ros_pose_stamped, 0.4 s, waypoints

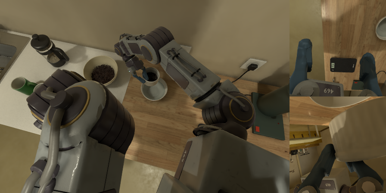R 332 -344 172, -77 30 -56, -37 -93 0, 4. L 305 -60 438, 0 0 -100, 0 -100 0, 72. Base. Camera 185 -50 788, 16 -32 -93, -90 -44 0
right_pose: {position: {x: 0.3322, y: -0.3441, z: 0.1720}, orientation: {x: -0.867, y: 0.163, z: 0.463, w: 0.088}}
right_gripper: {position: 0.0036}
left_pose: {position: {x: 0.3055, y: -0.0602, z: 0.4381}, orientation: {x: -1.000, y: 0.000, z: 0.000, w: 0.000}}
left_gripper: {position: 0.0720}
base: {forward: 0.0000, left: 0.0000, turn_left: 0.000}

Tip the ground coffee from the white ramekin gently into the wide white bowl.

right_pose: {position: {x: 0.3327, y: -0.3451, z: 0.1502}, orientation: {x: -0.868, y: 0.167, z: 0.460, w: 0.089}}
right_gripper: {position: 0.0001}
left_pose: {position: {x: 0.3056, y: -0.0603, z: 0.4381}, orientation: {x: -1.000, y: 0.000, z: 0.000, w: 0.000}}
